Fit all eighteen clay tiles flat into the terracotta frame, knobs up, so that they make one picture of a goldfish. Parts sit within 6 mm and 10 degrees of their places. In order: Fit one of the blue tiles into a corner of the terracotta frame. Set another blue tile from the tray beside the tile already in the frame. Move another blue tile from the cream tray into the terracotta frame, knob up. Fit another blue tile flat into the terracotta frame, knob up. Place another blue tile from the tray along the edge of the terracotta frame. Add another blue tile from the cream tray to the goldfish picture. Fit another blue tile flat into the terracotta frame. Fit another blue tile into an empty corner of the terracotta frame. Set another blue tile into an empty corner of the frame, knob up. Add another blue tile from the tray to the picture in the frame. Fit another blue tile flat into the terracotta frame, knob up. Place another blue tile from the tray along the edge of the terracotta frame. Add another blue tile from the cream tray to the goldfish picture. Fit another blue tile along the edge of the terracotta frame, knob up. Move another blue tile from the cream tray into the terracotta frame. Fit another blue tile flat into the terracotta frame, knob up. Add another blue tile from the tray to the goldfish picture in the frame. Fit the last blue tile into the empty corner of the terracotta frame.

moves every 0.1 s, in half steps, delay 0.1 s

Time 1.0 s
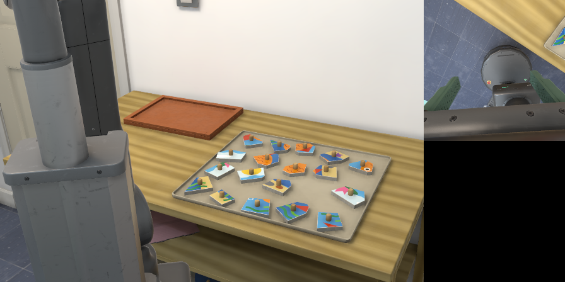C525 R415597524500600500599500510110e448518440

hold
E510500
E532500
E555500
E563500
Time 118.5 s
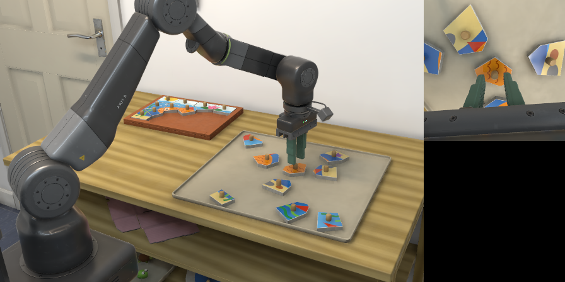C525 R544659549500600500431500427028e471551521

hold
hold
R497510500
R496520501
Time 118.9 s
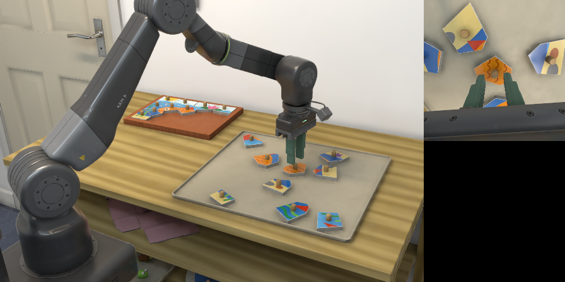C525 R544659550500600500431500427028e471550521

R496522501
R497518500
hold
hold
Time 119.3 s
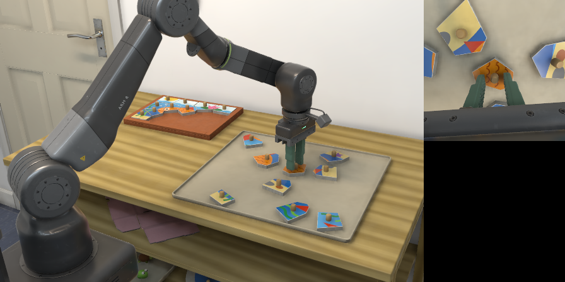C525 R544664550500600500431500427028e472552522

R496498498500500500479
hold
R497498500
hold
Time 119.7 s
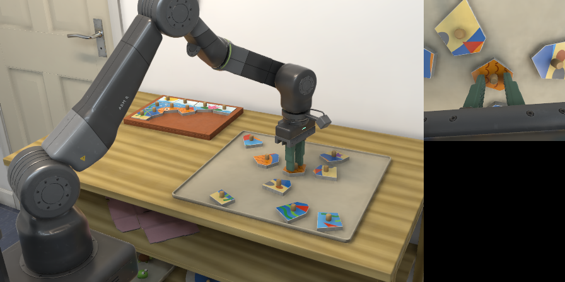C525 R544664550500600500431500427028e473552522

hold
hold
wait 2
R497480500502500499504
R496460501502498499500
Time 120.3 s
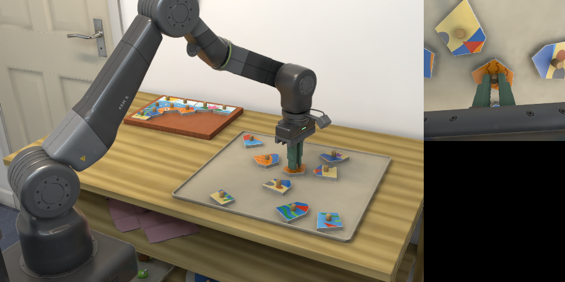C525 R544664550499600500431500427011e473552522

R489442509500490500500
R479438521500480500500
R462450539499472498500
R449468555500466500500
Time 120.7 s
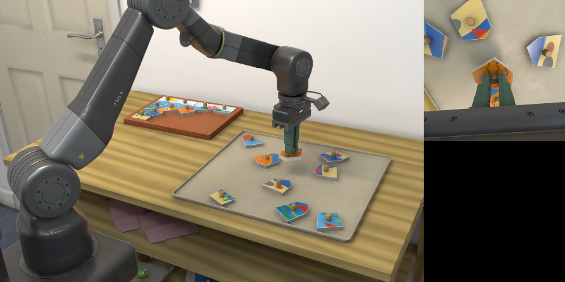C525 R541652553500600500439500421011e468548521

R440486566500462500500
R435494570500462500500
R434498571500462500500
R434498571500462500500
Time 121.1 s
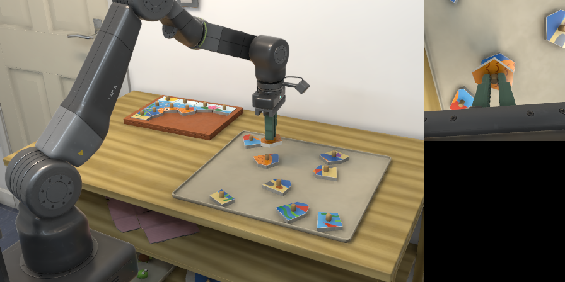C525 R528649567500600500463500407011e460544525

R434500571500462500500
R434498571501462502500
R435498570501462502500
R435498570500462500500
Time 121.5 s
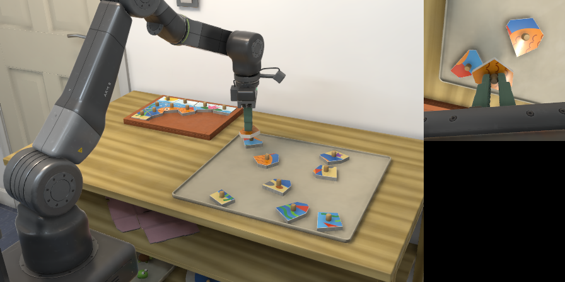C525 R514650583500600500491500400011e452544532

R435498570500462500500
R434498571500462500500
R435498570500462500500
R435498570501462502500
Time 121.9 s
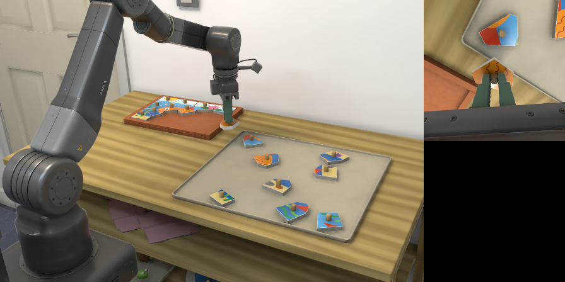C525 R500650599500600499520499402011e445545539

R435498570501462502500
R435500570500462500500
R434500571500462500500
R435498570501462502500
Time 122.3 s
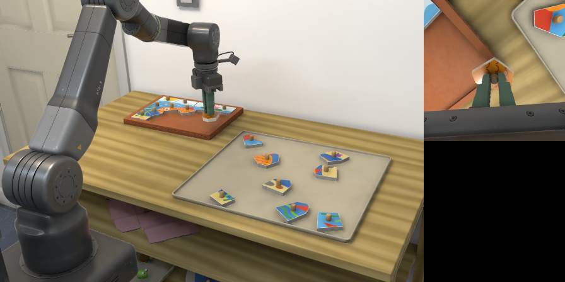C525 R486650614500600499547499412011e439548546

R435498570501462502500
R435498570502462499500
R435498570502462499500
R437498569500462500500
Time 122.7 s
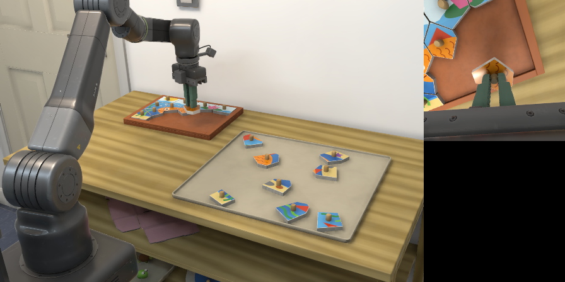C525 R472650630500600499570499429011e432553554

R440502566500462500500
R445508560501462502500
R455520547501464502500
R468534534500470500500
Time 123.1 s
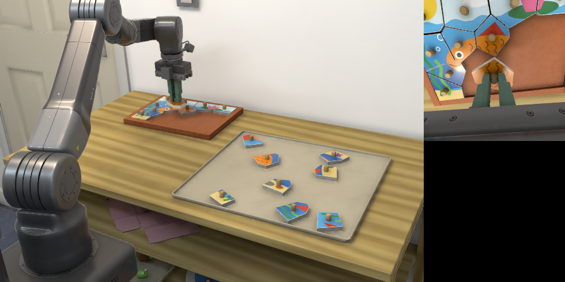C525 R460651644500600499588500452011e426561563

R482534519500480500500
R490524507503488500500
R497508500
hold
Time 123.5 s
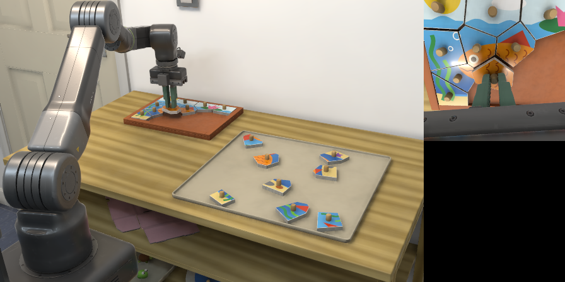C525 R456658648500600500593500464011e424567567

R502498499
hold
hold
R501502494497500500500
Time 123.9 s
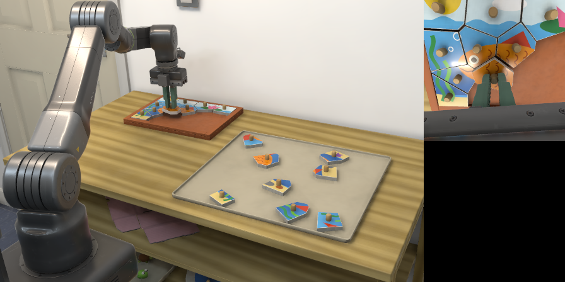C525 R456658648500600500593500464011e424567567

R501508494
R502512496
R500514497
R502514499
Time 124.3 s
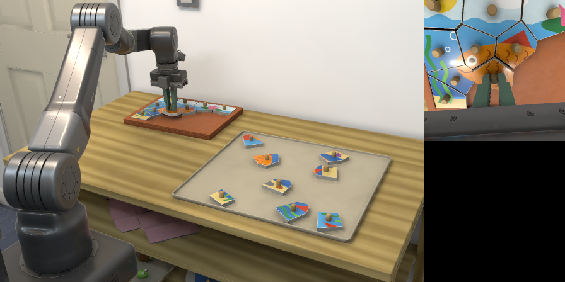C525 R456660648500600499593499464011e424568568

R500512500
R500506500
hold
hold
R502500499500500500517
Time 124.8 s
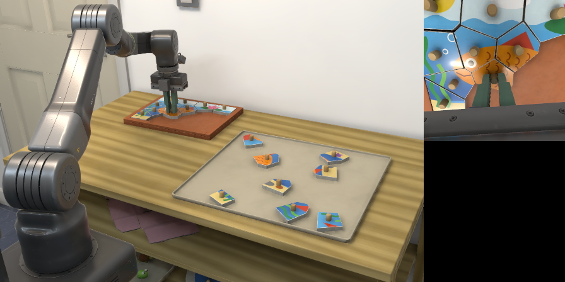C525 R456662648500600499593499464011e424569569

hold
hold
hold
hold
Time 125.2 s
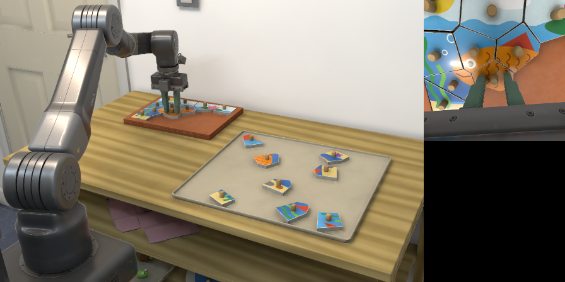C525 R456662648500600499593499464028e424569569

hold
R499488498
R499472498
R505454491500504500500
R518444481500512500500
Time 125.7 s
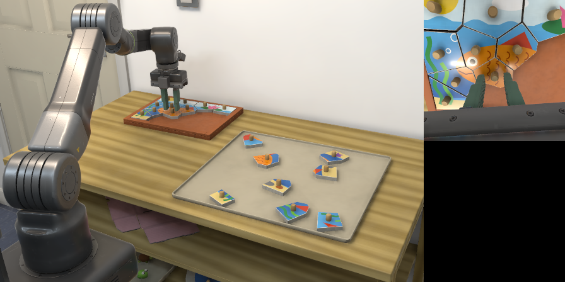C525 R456659648500600499593499464028e424568568

R539450465500520500500
R558466448500528500500
R576484434500532500500
R582494427500532500500
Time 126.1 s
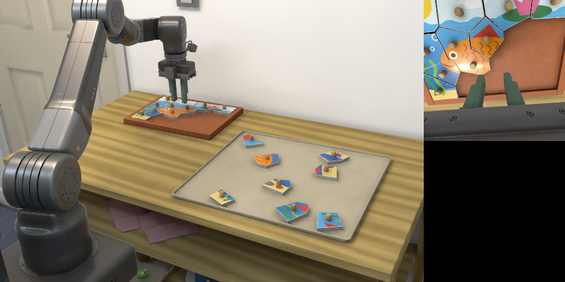C525 R466650640500600499586499449028e427561562

R585496424500532500500
R585498424500532500500
R585498424502532499500
R584498423502532499500
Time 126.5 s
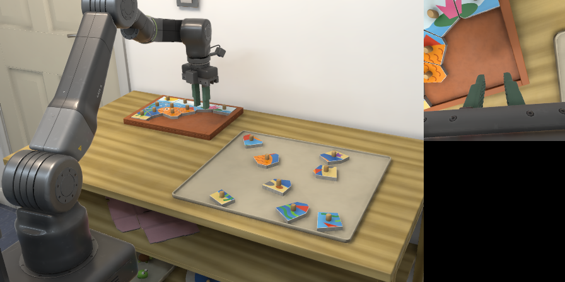C525 R484650624500600499571500429028e436555554

R584498423500532500500
R585498424500532500500
R584502428500532500500
R578506430500532500500
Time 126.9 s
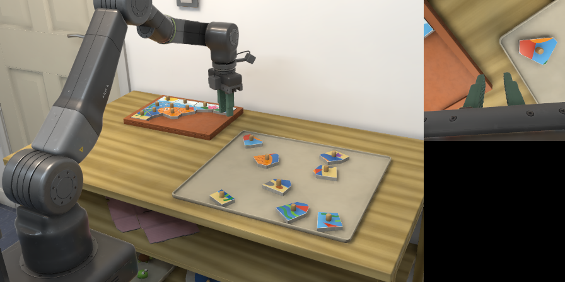C525 R503649608500600500552500414028e446552546

R566518439499530498500
R552534453499528498500
R532542470500522500500
R518534484502514499500
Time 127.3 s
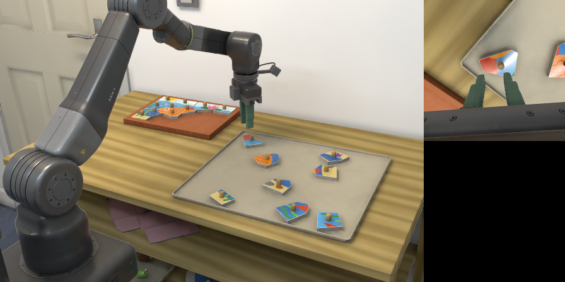C525 R516655596500600500532500405028e454553542

R505518494
R500506497499502498500
hold
R497498500500500500500
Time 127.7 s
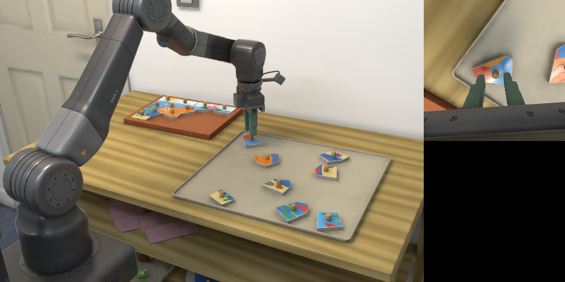C525 R518659595500600500528500404028e456555542

hold
R499504498
R499516496
R501522494
R499520496
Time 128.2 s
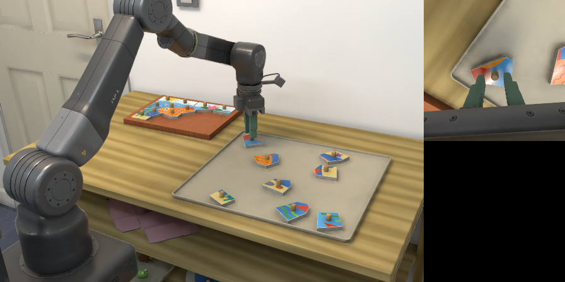C525 R518661595500600500528500404028e457555543

R499512498
R497504500
hold
R499498498500500500479
hold
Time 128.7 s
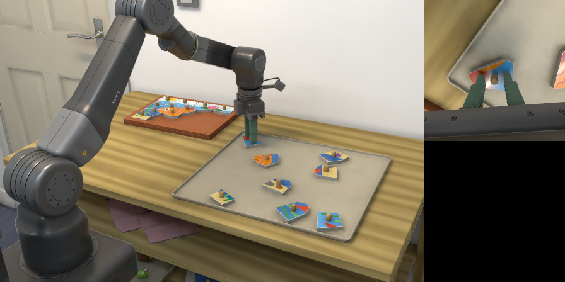C525 R518664594500600500528500404028e458556543

R499500498
hold
hold
hold
hold
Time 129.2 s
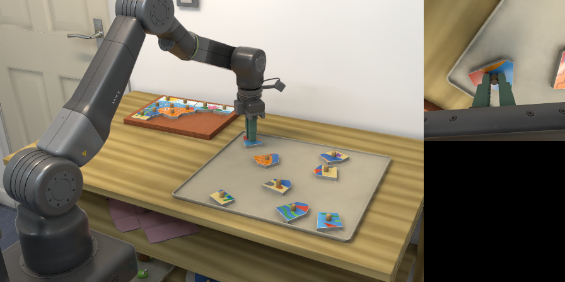C525 R518664594500600500528500404011e458556544

R499498498500500500496
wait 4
R499498498
hold
hold
R499480498
R499460498500498500500
R496444501500490500500
R493440508500482500500
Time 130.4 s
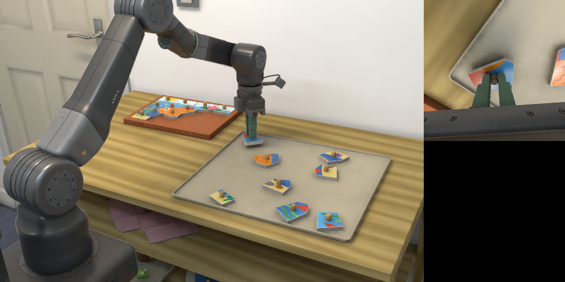C525 R518660594500600500528500404011e457555542

R488452514500472500500
R485470519500464500500
R481486522500462500500
R481496522500462500500
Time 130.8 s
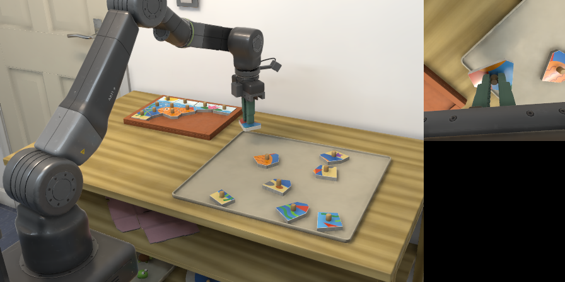C525 R516650597500600500546500411011e454552541

R481500525500462500500
R481498525502462499500
R481498525502462499500
R480498523500462500500
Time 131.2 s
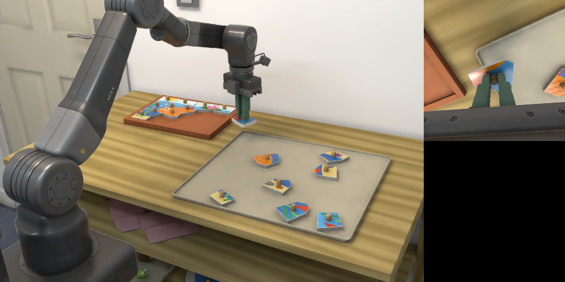C525 R512650602500600500570500428011e452553544

R483498523500462500500
R483498523500462500500
R480498523500462500500
R480498523500462500500
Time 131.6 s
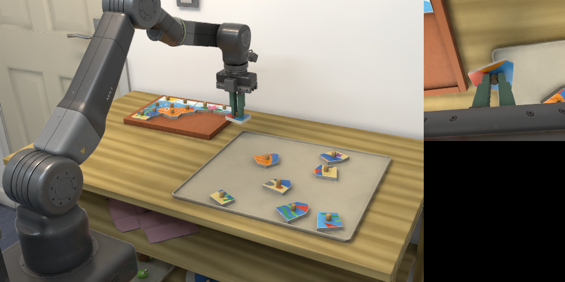C525 R509650608500600500587500451011e450554546

R480498523500462500500
R481498525500462500500
R481498525500462500500
R483498523500462500500
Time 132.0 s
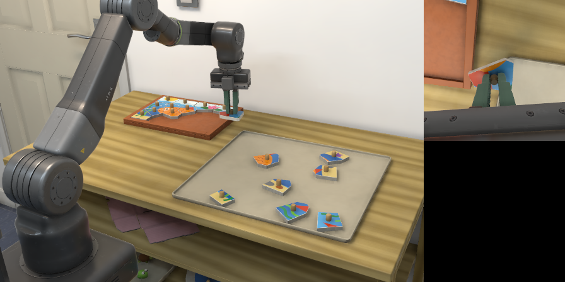C525 R505650613500600500598500478011e448556549

R481498522501462502500
R480498523503462500500
R483500523502462499500
R483498523500462500500
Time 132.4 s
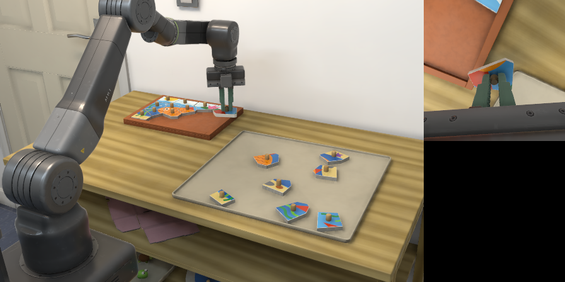C525 R501650619500600500600500507011e446557552

R481498525500462500500
R480498523500462500500
R481498522500462500500
R483498523500462500500
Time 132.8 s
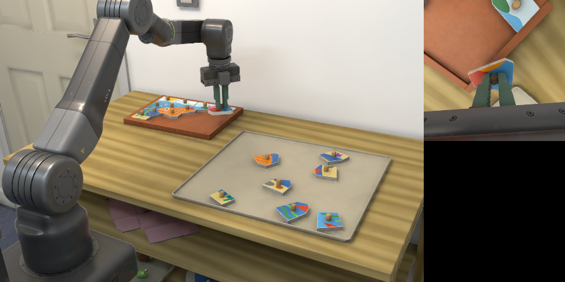C525 R497650624500600500594500535011e444559555

R481498525502462499500
R481498525502462499500
R481498522500462500500
R481498522500462500500
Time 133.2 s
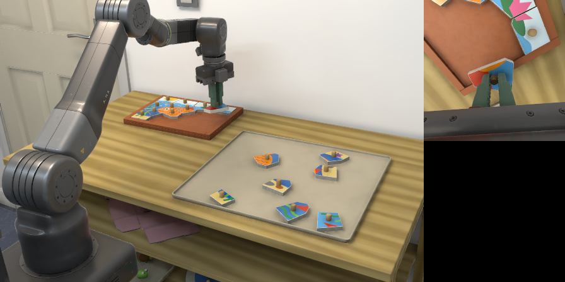C525 R493650630500600500580500560011e442562557

R481498525500462500500
R483498523500462500500
R481498522500462500500
R481498522500462500500
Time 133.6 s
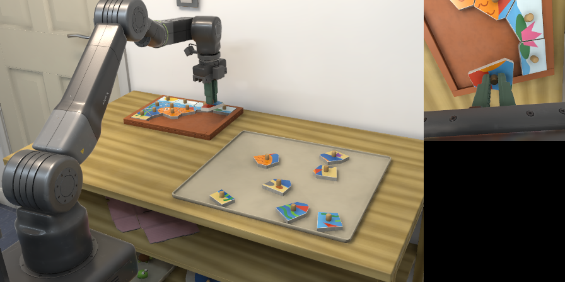C525 R489650635500600500559500581011e441565561

R481498525500462500500
R483498523502462499500
R483502521502462499500
R485508519500462500500
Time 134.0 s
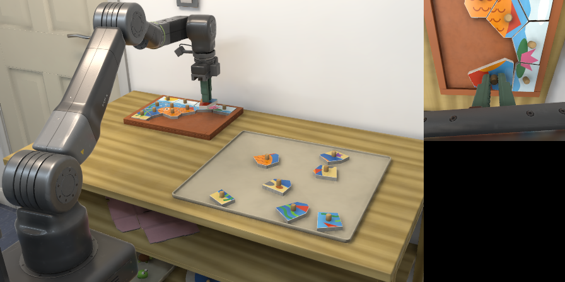C525 R486650641500600500534500594011e439568564

R487522515500466500500
R491532512501470502500
R494530505501478502500
R498522501500488500500
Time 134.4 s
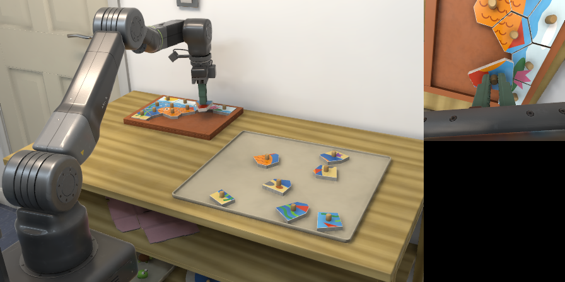C525 R483655644500600500508500600011e438572567

hold
R499502498
hold
hold
R500502497
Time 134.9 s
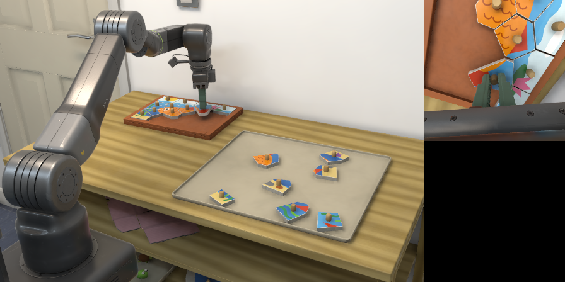C525 R482658645500600500503500600011e438573567

R500506497
R500512497
R499514498
R499514498
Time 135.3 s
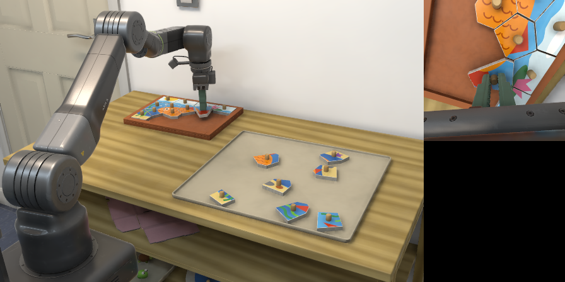C525 R482659645500600500503500600011e438574568

R497510500
R499504498
hold
hold
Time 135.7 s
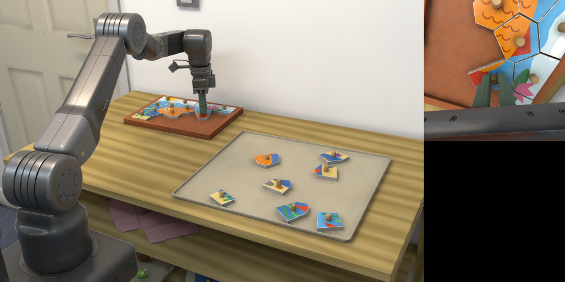C525 R482662645500600500503500600011e438575568

hold
R499498498500500500517
hold
hold
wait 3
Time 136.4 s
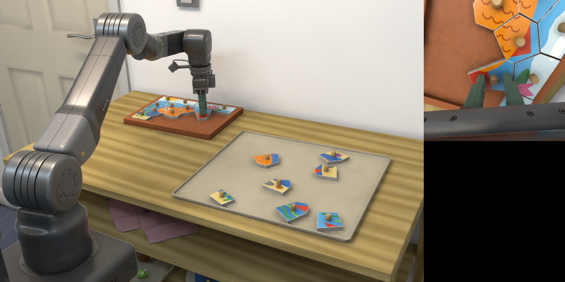C525 R482662645500600500503500600028e438575568

R500496497
R500482497
R502464496
R510448487
R524446476
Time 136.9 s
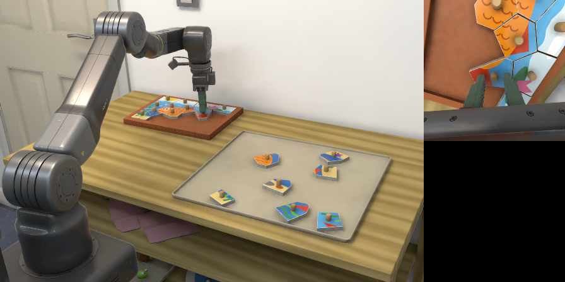C525 R482658645500600500503500600028e438573568

R544458459
R560476444
R571490435
R575496430500502500500
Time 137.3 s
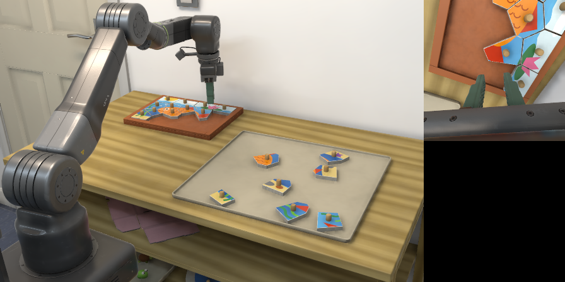C525 R491650637500600500503500600028e442567562

R578498427
R578498427
R578498427
R576498429
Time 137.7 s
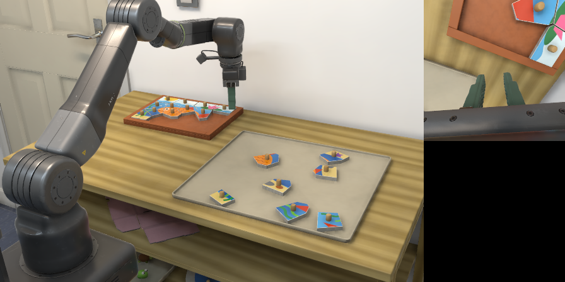C525 R508650622500600500504500600028e450563555

R576500429
R576500429
R576498429500502500500
R576498429
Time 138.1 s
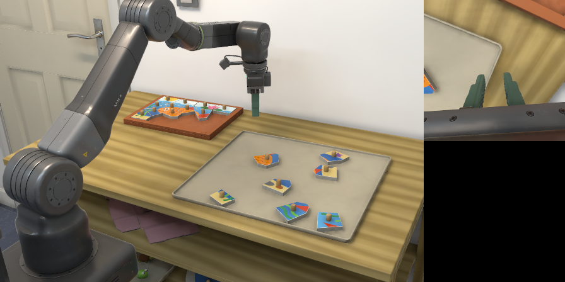C525 R525650607500600500504500600028e459562548

R576500429
R578500430
R578498430
R576496429
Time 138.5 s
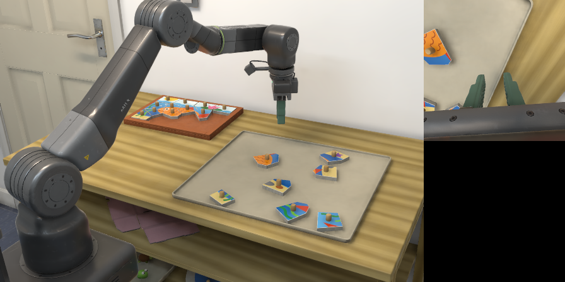C525 R542650592499600500505500600028e469564541

R576498429
R575500430
R570504434
R564510438499502498500
